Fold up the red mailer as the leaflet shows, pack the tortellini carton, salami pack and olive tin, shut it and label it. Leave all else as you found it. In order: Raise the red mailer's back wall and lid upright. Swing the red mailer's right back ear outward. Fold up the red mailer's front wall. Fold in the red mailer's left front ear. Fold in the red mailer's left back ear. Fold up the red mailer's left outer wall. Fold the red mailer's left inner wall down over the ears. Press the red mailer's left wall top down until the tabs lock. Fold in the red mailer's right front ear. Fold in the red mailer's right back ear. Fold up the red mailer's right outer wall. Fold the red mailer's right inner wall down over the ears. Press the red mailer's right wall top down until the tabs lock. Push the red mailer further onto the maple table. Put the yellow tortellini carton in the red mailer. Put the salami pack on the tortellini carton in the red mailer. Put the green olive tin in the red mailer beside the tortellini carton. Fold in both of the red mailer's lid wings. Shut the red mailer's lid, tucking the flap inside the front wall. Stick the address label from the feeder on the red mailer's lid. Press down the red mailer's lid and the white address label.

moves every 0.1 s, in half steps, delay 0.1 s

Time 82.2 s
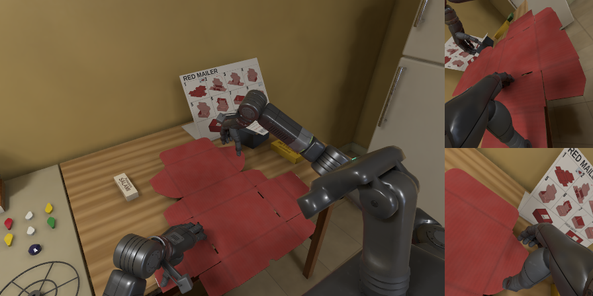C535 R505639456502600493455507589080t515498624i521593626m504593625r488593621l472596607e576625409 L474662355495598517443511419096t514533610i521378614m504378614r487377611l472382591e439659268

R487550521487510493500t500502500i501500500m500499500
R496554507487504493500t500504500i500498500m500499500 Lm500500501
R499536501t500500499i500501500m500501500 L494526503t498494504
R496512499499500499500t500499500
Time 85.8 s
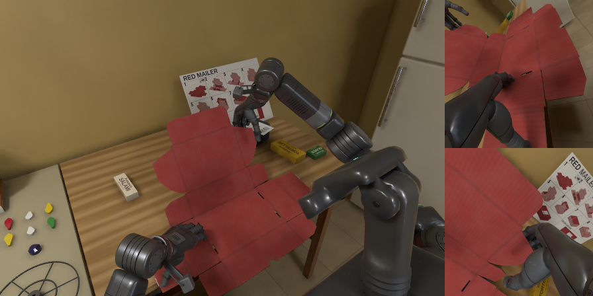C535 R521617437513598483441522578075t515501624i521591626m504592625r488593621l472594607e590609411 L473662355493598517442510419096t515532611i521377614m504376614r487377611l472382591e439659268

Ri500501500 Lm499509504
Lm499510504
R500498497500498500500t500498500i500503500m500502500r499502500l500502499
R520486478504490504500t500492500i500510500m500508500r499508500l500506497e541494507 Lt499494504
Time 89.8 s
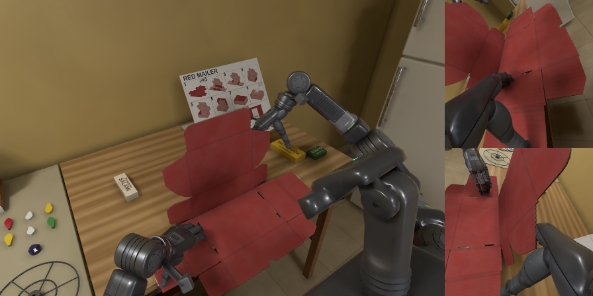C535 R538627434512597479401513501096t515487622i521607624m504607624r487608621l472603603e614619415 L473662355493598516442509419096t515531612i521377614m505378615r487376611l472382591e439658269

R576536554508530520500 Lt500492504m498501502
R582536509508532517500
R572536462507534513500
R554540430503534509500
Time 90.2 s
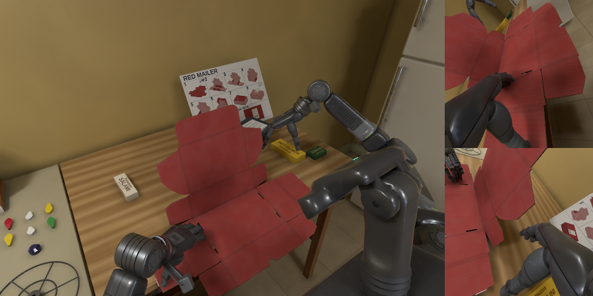C535 R553635441496598483403500524096t515487622i521607624m504607624r487608621l472603603e639629411 L473662355492598516442509419096t515529613i521377614m504377615r487376611l472382591e439658268

R537542415500536506500 Lt500494503
R515534432499528504500
R499516467 Lm499503501
hold
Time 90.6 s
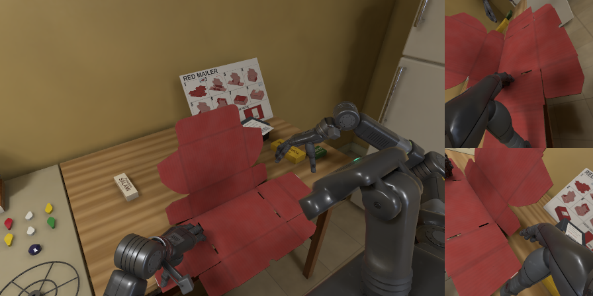C535 R560642427488598486411495545096t515486622i521607624m504607624r487608621l472603603e654631403 L473662354492598516442509419096t514529613i521377614m504377615r487376611l472382591e439658268

R494502503 Lt501494503
hold
L497502503500500500500
hold
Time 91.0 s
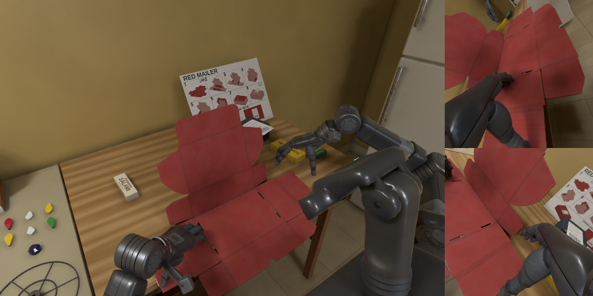C535 R560642426488598486411495545096t515486622i521607624m504607624r487608621l472603603e654631403 L473662354492599515443508419096t515528613i521377614m504376614r487376611l472382591e438658270

R497498503 Lm500501501
Lt500497502m501499499
L501504499t500498502m501498499
hold
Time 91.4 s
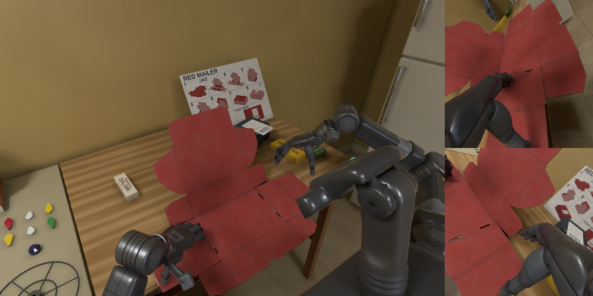C535 R560642426488598486411495545096t515486622i521607624m504607624r487608621l472603603e654631403 L473662355491599515443507418096t516527614i521377614m504378615r487376611l472382591e439658269

R500502494500502500500 L500506500
R495516469500514503500 L500512500503502494500t500498501
R488530439500526503500 L501520501506502492500t499498501
R485538422500532503500 L501528501506504492500
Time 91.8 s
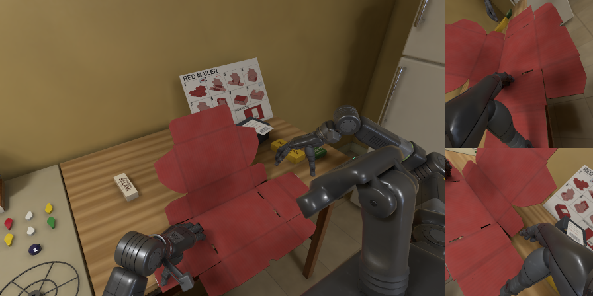C535 R559645422486598486414495551096t515486622i521607624m504607624r487608621l472603603e657631401 L473662355493598516443509419096t516529614i521377614m504377615r487376611l472382591e439658268

R485538425499532504500 L501534501506504492500
R489526452499522504500 L500536503506504492500
R493510482
R494502500 Lt503496502m502501501
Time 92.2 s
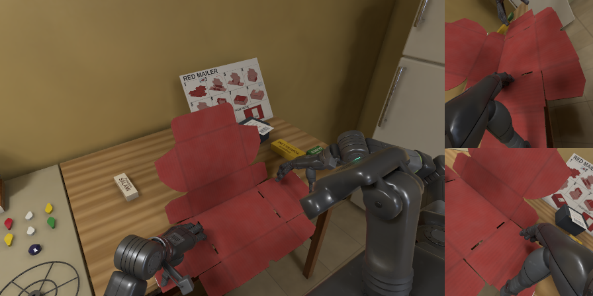C535 R557651409480598490426492567096t515486622i521607624m504607624r487608621l472603603e659632400 L474662355494598518442511419096t513530613i521377614m502376614r487376611l472382591e439659267

Lm503502501
hold
Lt503494504
R494498500 Lt504493504m502502502
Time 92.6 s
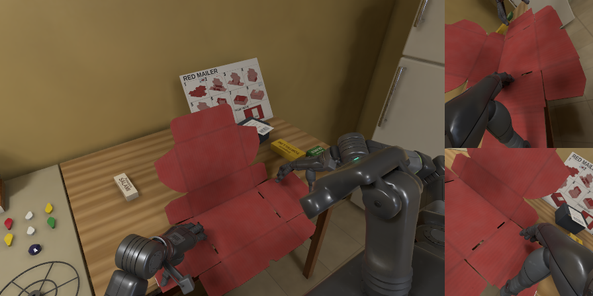C535 R557651409480598489426492567096t515486622i521607624m504607624r487608621l472603603e659632400 L474662355493598517442510419096t513531611i521377614m504377614r487376611l472382591e439659268

R493498501 Lm502502502
R493500501 Lt505492504
hold
Lt505491505
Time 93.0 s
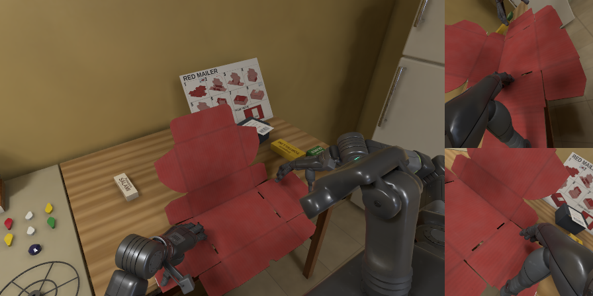C535 R556651410481598489426492566096t515486622i521607624m504607624r487608621l472603603e658632401 L474662355493598517442510419096t514531611i521377614m505376614r487376611l472382591e439659268

Lt505492505m501503502
R496498501 Lt505493505
R493496504 L497530500507504490500t505495505
R491496508 L497530500509504489500t504496504m501504503
R490496510 L496530501510502487500t504496503
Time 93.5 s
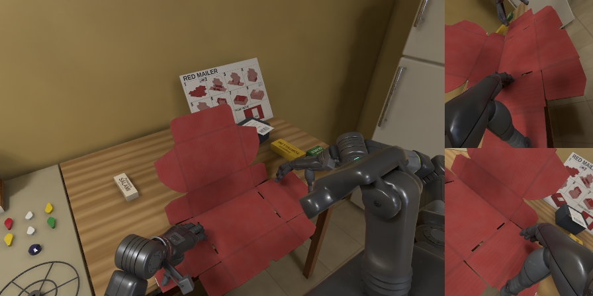C535 R556651410480597489426492566096t515486622i521607624m504607624r487608621l472603603e657632401 L474662355494598518442511419096t514531611i521377614m505376614r487376611l472382591e439659267

R490496510 L496530501510502487500
R491496508 L494530500t504496503m500504502
R491498506 L494530500507502487500t504497503
Lm499504502
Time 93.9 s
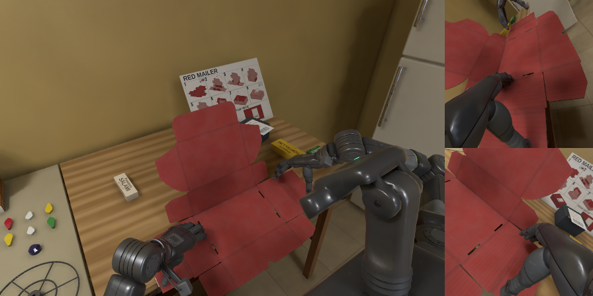C535 R555650412481598489426492566096t515486622i521607624m504607624r487608621l472603603e656633402 L474662355496598521442515420096t514532611i521377614m505377615r487376611l472382591e440659265

hold
R496500501 Lt505497502m498504502
L497532503506502492500m498505502
Lm497506502
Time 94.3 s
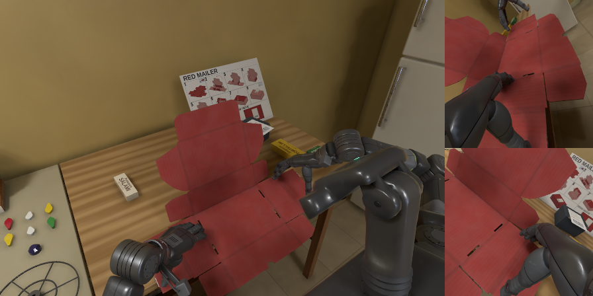C535 R555650412481598489426492566096t515486622i521607624m504607624r487608621l472603603e656633402 L474661355497598521442516420096t514532611i521377614m506376615r487376611l472382591e440659265

L496532501
R491500508499498499500
R481500527497496500500
R473502541493494501500 Lm498505502
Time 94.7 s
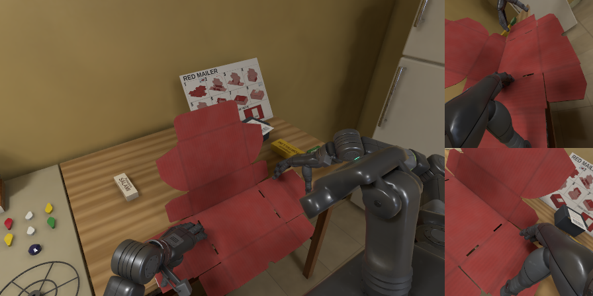C535 R554650414481597489425493566096t515486622i521607624m504607624r487608621l472603603e654633403 L474662355497598522442516420096t514532611i521377614m504377615r487376611l472382591e440659265

R470502544487492504500
R467502541486488506500
R464500538484484504500
R460500534482478504500
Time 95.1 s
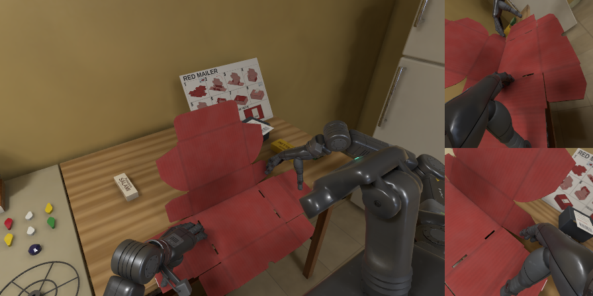C535 R548650422479595478420496560096t515486622i521607624m504607625r487608621l472603603e648636407 L474662355497598522442516420096t514532611i521377614m504377614r487376611l472382591e440659265

R459500529482472504500e449506522 Lt506496502
R459502524484470501500
R459500518487468499500 Lt506497502
R462500512490466499500i501502499
